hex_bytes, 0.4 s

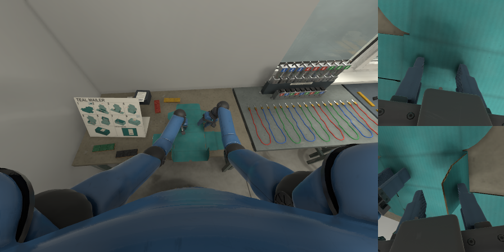R 99 792 509, -49 87 -2, 87 49 4, 50. L -58 841 510, -1 98 18, 100 0 4, 50. Base. Camera 858, 0 85 53, 100 0 0

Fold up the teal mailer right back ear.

80072C9D280080080077980080080080080080076E800800800
